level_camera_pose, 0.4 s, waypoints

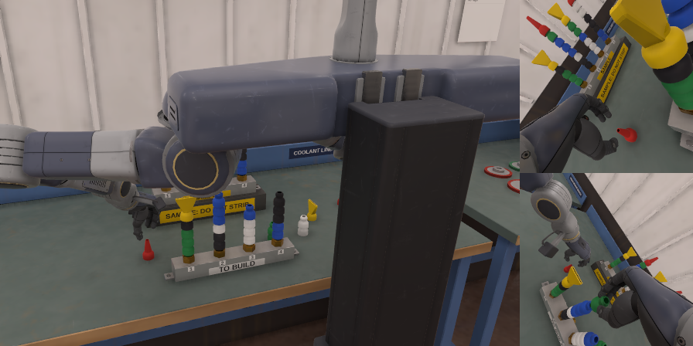R -89 442 1000, 1 99 14, -77 -8 64, 12, tips 15 30 124, 24 56 126, 6 58 125, -10 43 56, -22 42 51. L -283 618 1040, -10 98 16, -30 12 -95, 38, tips 15 -20 124, 24 -73 125, 7 -73 125, -10 -40 66, -22 -39 59. Base. Camera 1555, 1 40 92, 100 -2 0
R478611500501599514423492564012t500500500i500500500m500500500r500500500l500500500 L429654510490598516470512405038t500500500i500500500m500500500r500500500l500500500 B500500500

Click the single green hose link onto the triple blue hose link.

R478613500501599514423492564000t503520494i497489496m499490495 Li500499500l500500499
